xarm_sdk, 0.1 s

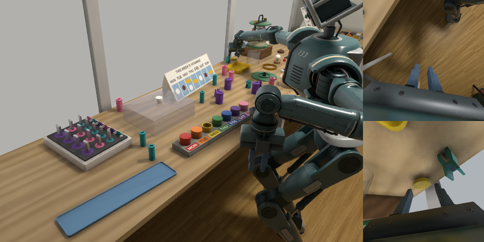R 348 -878 35, 13 -60 -79, 98 21 -1, 56. L 299 520 152, 1 0 -100, -100 2 -1, 21. Base. Camera 413 1218 685, 13 -86 -50, -99 -15 0
right.set_servo_cartesian([347.6, -878.0, 34.6, -179.5, 37.7, 102.6])
right.set_gripper_position(431)
left.set_servo_cartesian([298.7, 520.3, 152.4, -179.6, 0.0, -91.0])
left.set_gripper_position(164)
base.move(0.0, 0.0, 0.0)

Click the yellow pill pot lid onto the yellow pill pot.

right.set_servo_cartesian([347.1, -879.5, 21.3, -179.4, 38.5, 101.7])
left.set_servo_cartesian([298.6, 520.4, 152.4, -179.6, 0.0, -91.0])
base.move(-0.1, 0.0, 0.0)
